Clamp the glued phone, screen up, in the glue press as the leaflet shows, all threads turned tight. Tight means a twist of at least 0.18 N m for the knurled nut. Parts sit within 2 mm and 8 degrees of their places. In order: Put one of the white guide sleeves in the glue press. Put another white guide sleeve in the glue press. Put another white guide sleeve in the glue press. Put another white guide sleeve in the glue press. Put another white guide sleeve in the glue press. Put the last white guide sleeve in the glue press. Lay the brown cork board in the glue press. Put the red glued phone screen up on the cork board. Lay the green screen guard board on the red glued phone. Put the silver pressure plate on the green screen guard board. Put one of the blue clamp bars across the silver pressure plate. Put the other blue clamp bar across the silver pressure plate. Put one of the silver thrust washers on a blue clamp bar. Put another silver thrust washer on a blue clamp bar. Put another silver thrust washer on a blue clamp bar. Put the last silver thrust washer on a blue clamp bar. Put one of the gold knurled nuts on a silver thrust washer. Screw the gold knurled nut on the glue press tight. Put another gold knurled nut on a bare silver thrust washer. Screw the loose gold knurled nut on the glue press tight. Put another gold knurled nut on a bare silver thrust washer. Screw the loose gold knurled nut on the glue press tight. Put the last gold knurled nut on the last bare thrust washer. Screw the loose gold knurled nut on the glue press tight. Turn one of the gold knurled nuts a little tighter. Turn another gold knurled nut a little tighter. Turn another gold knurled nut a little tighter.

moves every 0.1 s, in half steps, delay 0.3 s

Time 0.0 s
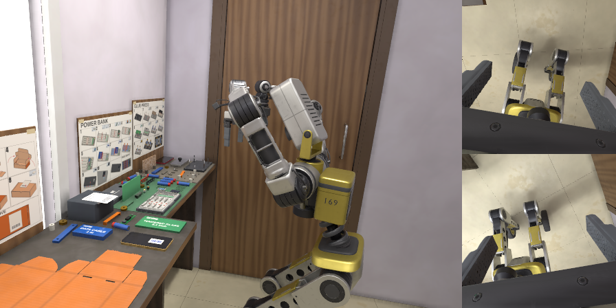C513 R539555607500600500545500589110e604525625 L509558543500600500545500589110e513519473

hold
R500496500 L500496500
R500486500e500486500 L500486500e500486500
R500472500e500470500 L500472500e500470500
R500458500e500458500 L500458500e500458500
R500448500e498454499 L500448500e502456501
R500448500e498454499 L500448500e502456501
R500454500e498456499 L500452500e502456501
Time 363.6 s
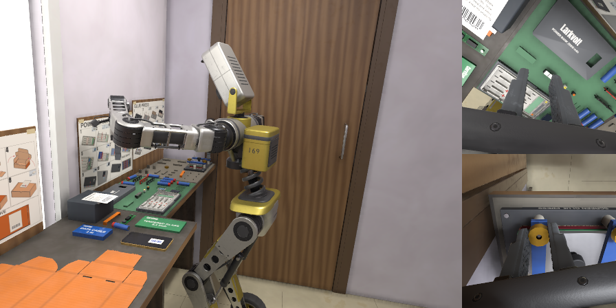C513 R474616708500600500495500400023e544552693 L393581542500600500470500595027e425542479

R498498499500460500509
R500500500500414500500
R501502503500394500500
R501502503500392500500
R500500500500392500500
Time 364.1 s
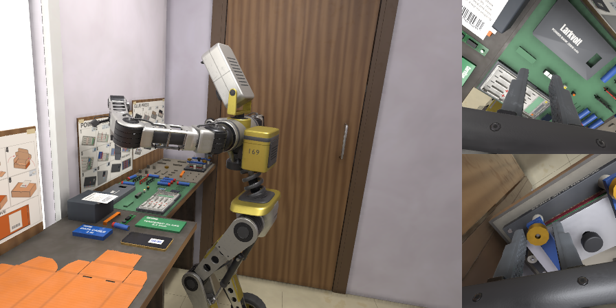C513 R474615708500600500459500409032e544551693 L393581542500600500470500595027e425542479

R500498500500390500500
R500500500500390500500
R500500500500392500500
R500500500500392500500
R500500500500390500500e502496501
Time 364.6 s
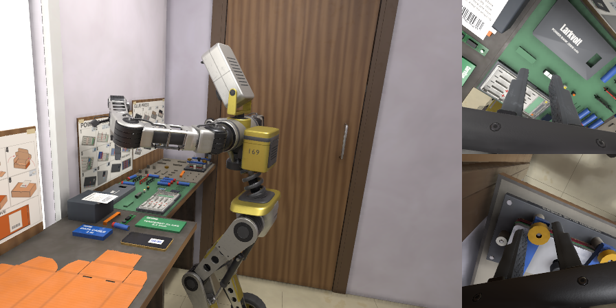C513 R474615708500600500553500415032e544552693 L393581542500600500470500595027e425542479

R500500500500390500500 Le498506503
R500500500500392500500
R501500498500392500500e502496501
R500500500500392500500
R500500500500390500500
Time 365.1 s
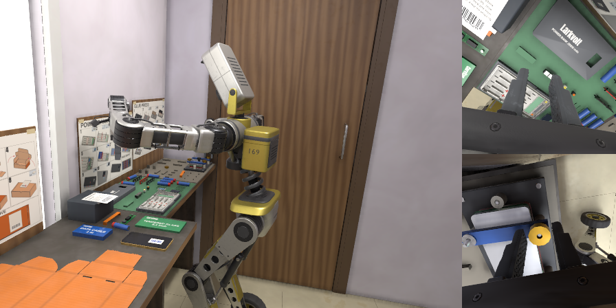C513 R474615708500600500600500498032e544552693 L393581542500600500470500595027e425543479

R500502500500398500500
R500500500500436500500
R500500500500482500484
R500500500500540500500
R500500500500586500500
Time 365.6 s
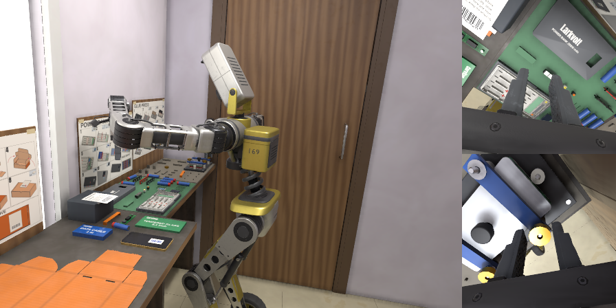C513 R474616708500600500557500582032e544552693 L393581542500600500470500595027e425543479

R500500500500606500500
R498500499500608500500
R498500499500608500490
R498500499499608502500e501494503
R498500499499610502500
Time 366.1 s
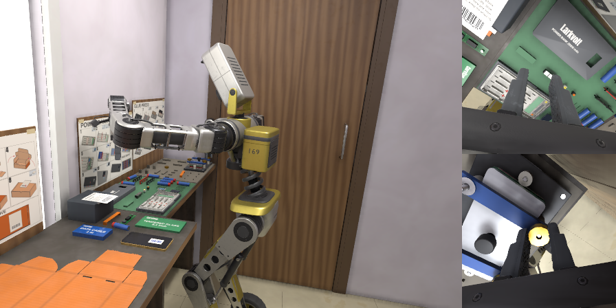C513 R474616709500600500585500553023e544552693 L393581542500600500470500595027e425543479

R498500499500610500500
R498500499500608500500
R498500499499608502500
R498500499499610502500
R498500499500610500500
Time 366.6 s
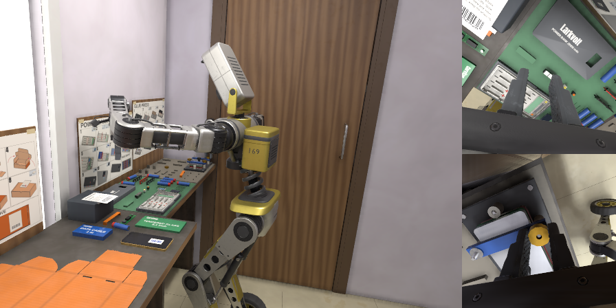C513 R474616709500600500590500457023e544551693 L393581542500600500470500595027e425543479

R498500499500610500500
R498500499500608500500
R498500499500608500500
R498500499500602500500
R498500499500566500500
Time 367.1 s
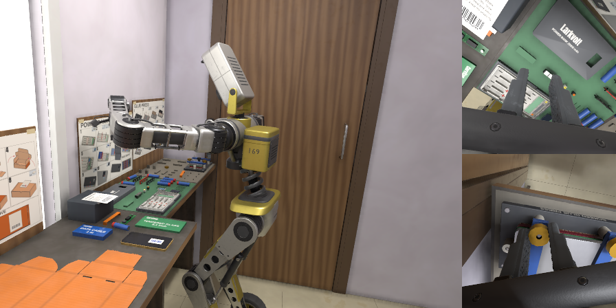C513 R474616708500600500513500401023e544552693 L393581542500600500470500595027e425543479

Re499494502
hold
hold
R497500501500500500511
hold
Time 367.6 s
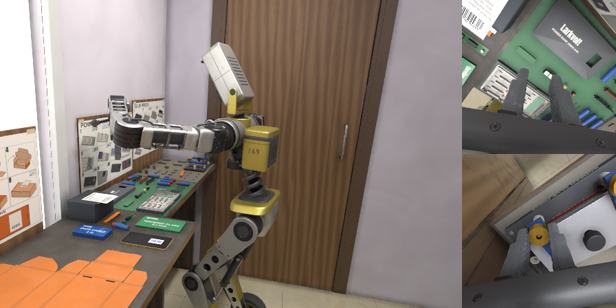C513 R474616708500600500448500415023e544552693 L393581542500600500470500595027e425543479

R500500500
hold
R503498499
R500488500
R496474499
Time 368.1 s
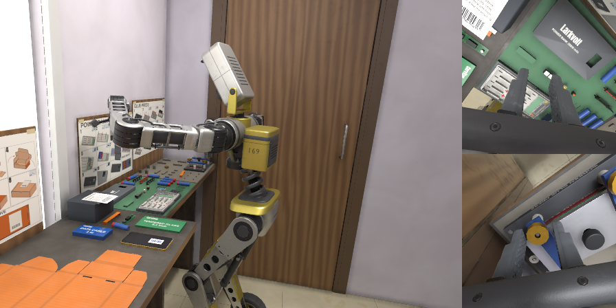C513 R474616708500600500447500415034e544551693 L393581542500600500470500595027e425543479

R476468489500506500500
R453470476500512500500
R426488463500518500500
R410504454500522500500e417500505
R401512450500524500500e409498499
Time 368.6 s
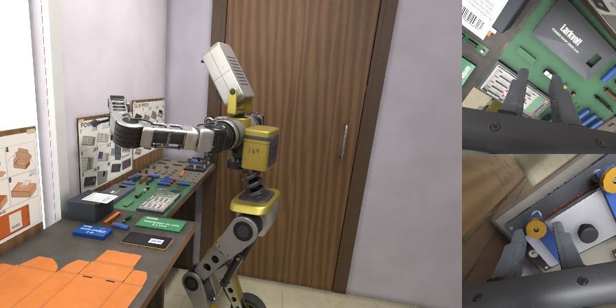C513 R472611707500600500446500416034e543551693 L393581542500600500470500595027e425542479

R400512452502524501500
R401514450500524500500
R401514450500522500500
R401514450500522500500
R401512450501524503500
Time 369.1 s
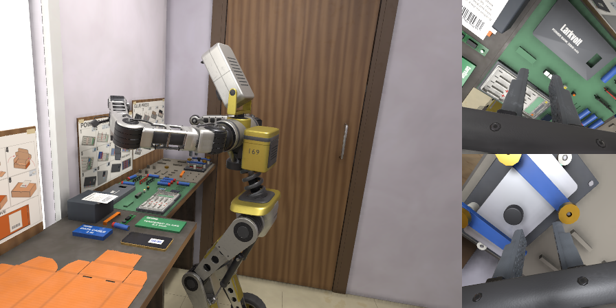C513 R449611696500600500431500428034e521551693 L393581542500600500470500595027e425543479

R407512452501524503500
R417510459500520500500
R442510471500514500500
R468510483
R489506495
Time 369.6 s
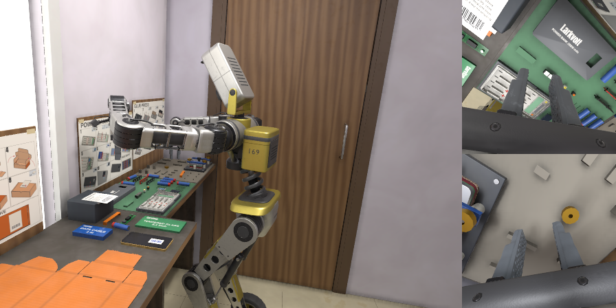C513 R423615682500600500417500445034e495554684 L393581542500600500470500595027e425543479

hold
hold
R502508501
R501520498500502500500
R501534498
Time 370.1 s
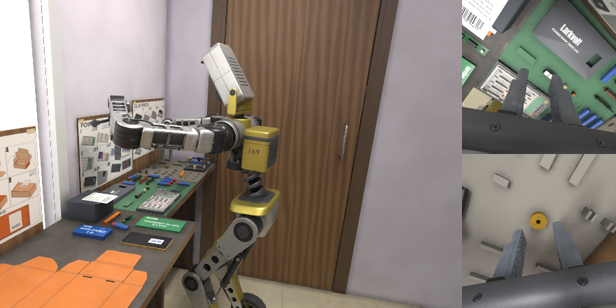C513 R415617678500600500413500450034e487555678 L393581542500600500470500595027e425543479

R501540498
R503536499
R501526498
R500518500
R500514500
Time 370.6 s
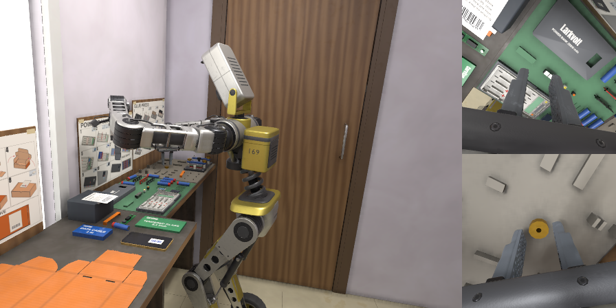C513 R415624678500600500413500451034e487558678 L393581542500600500470500595027e425543479

R500508500
hold
hold
R500500500500500500482
hold
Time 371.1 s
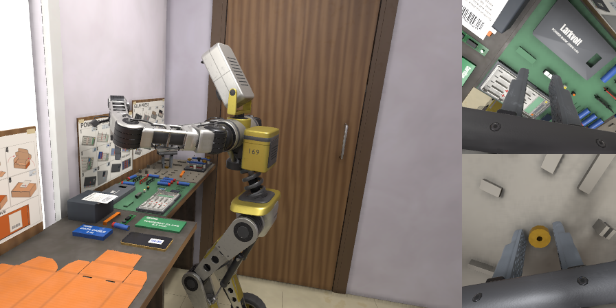C513 R415628678500600500413500451034e486560677 L393581542500600500470500595027e425543479

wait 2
R500498500
R500490500
R502476501500500500490
R507454504
R514438512500498500500
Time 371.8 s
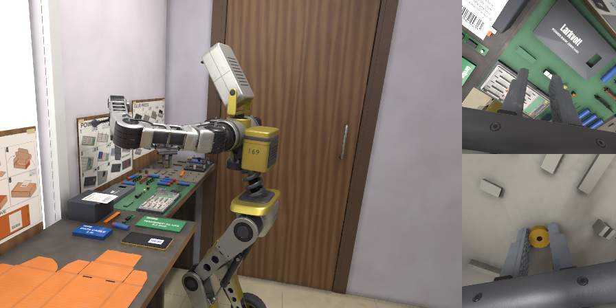C513 R415627678500600500413500451023e486560677 L393581542500600500470500595027e425543479

R529446524500488500500
R543462536500478500500
R560478550500472500500
R569486558500470500500
R576492563500468500500
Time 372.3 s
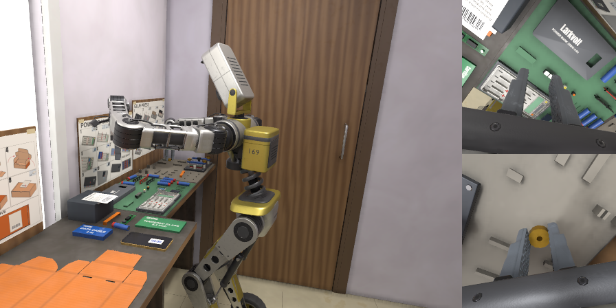C513 R420616681500600500416500446023e491555681 L393581542500600500470500595027e425543479

R576492563500468500500
R578490564500468500500
R576490563499470497500e565488517
R569492558499472497500
R559494549500474500500
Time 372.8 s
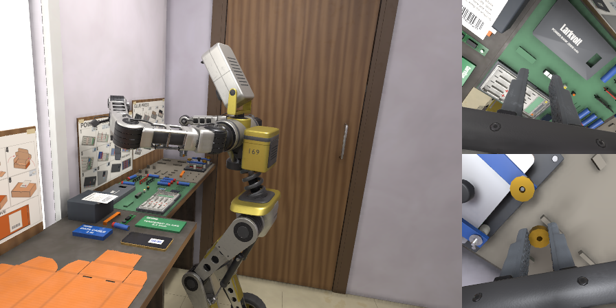C513 R439612697499600500435500424023e509553690 L393581542500600500470500595027e425543479

R543496536500482500500
R526496522500490500500
R512498511
R503498502500498500500
hold
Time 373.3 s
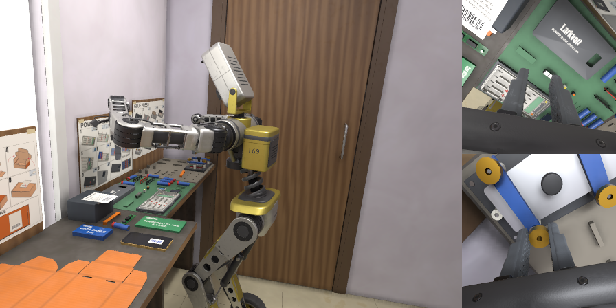C513 R454610710500600500453500412023e524551693 L393581542500600500470500595027e425543479

hold
R493504503
R489506505
R487508506
R487508506
R492508504
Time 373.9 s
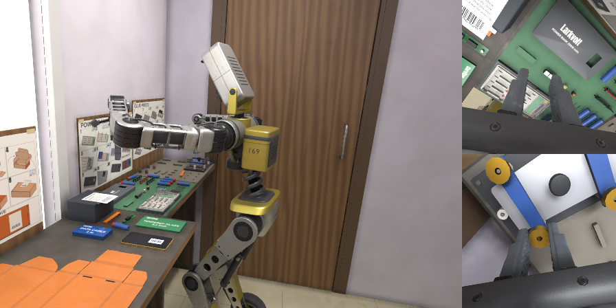C513 R454610711500600500454500411023e524551693 L393581542500600500470500595027e425543479

R497506501
R500506500
R500506500
R500508500
R500508500
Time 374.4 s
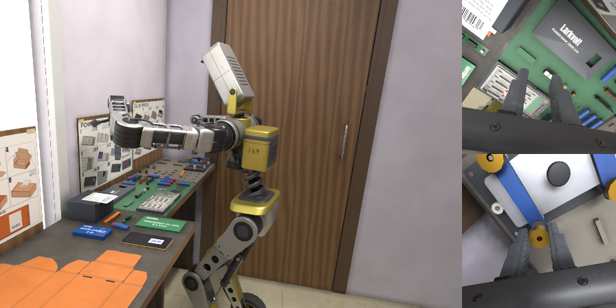C513 R452612712500600500454500411023e521552693 L393581542500600500470500595027e425543479

hold
hold
hold
R500500500500458500500
R501500503500416500500
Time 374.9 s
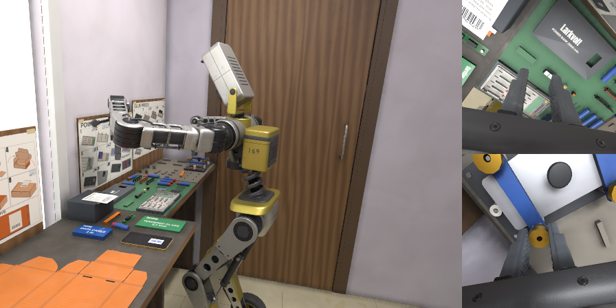C513 R452614712500600500454500411023e521552693 L393581542500600500470500595027e425543479

R501500503500398500500
R499500502502396501500
R499500502502396501500
R499500502500396500500
R498502503500396500500e497492501
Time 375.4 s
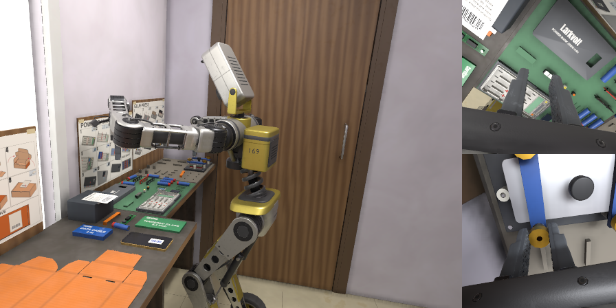C513 R452614713500600500500500400023e521553693 L393581542500600500470500595027e425543479

R499502502500396500500
R497498501500396500500
R497500501500396500500
R497500501500396500500
R497500501500396500500
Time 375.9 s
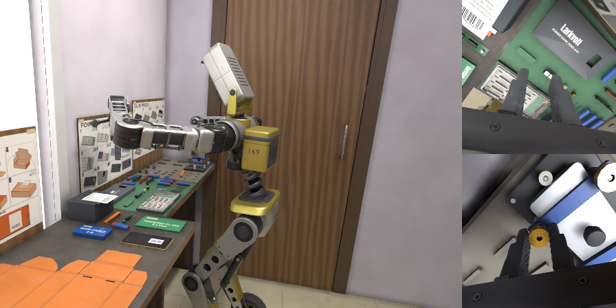C513 R452614713500600500582500442023e521552693 L393581542500600500470500595027e425543479

R497500501501396498500
R498502499501396498500
R498502499500396500500
R497502498499410502500
R498500499500480500500
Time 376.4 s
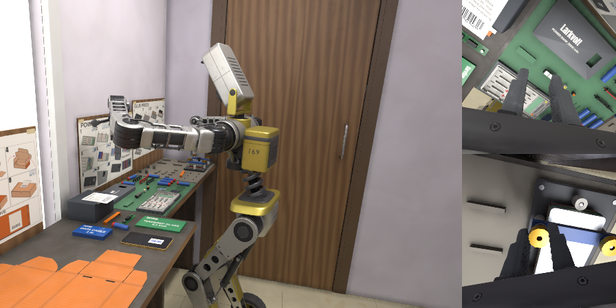C513 R451614713500600500594500533023e520553693 L393581542500600500470500595027e425543479

R499500502500554500500
R502500501500592500500e502492501
R502500501500602500500
R502500501500602500500
R500502500500602500500
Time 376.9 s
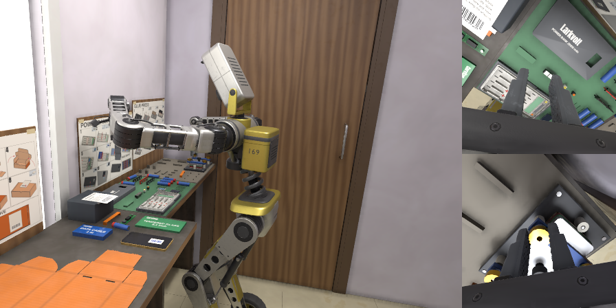C513 R451615713500600500576500565023e520553693 L393581542500600500470500595027e425543479

R500500500500602500500
R501500498500602500500
R501500498502600501500
R501500498500600500500
R499502497500602500500
